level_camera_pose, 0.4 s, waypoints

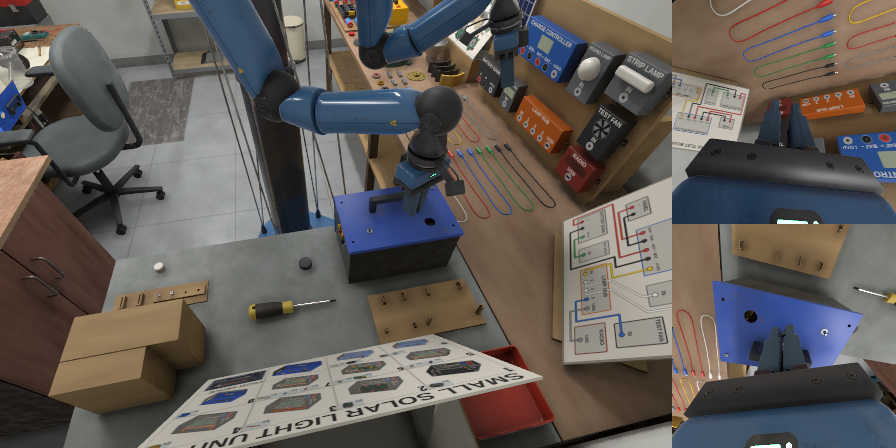R 156 508 473, -1 100 1, -83 0 -56, 8. L 435 410 825, 35 93 -13, 33 0 94, 16. Base. Camera 726, -1 76 64, 100 1 0
R539627368499600501417500444008 L609603456535593487533500594016 B500500500

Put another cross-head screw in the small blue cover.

R561628372500600500440500420000
